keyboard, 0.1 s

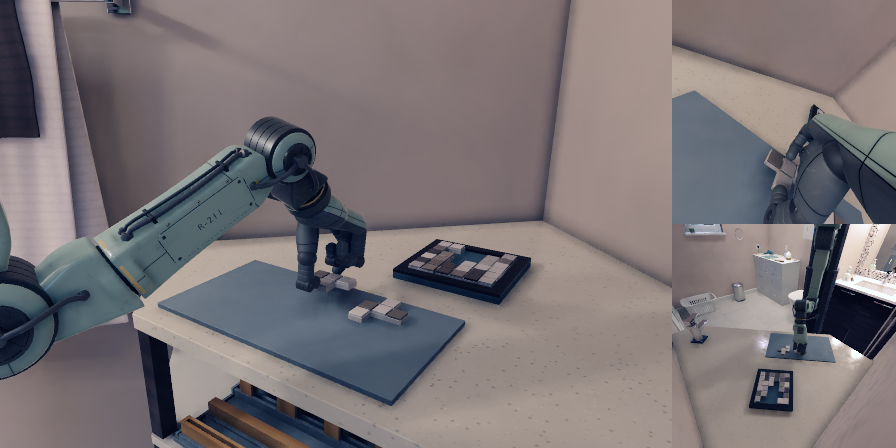R -15 328 720, 0 100 0, 58 0 82, 26, tips 22 25 129, 22 87 131, 8 53 80, -13 51 71. Base. Camera 362, 0 31 95, 100 1 0

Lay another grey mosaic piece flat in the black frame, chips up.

> d16 r3 w9 x15 thumb 1 1 0 index 1 -1 -1 ring 0 0 -1
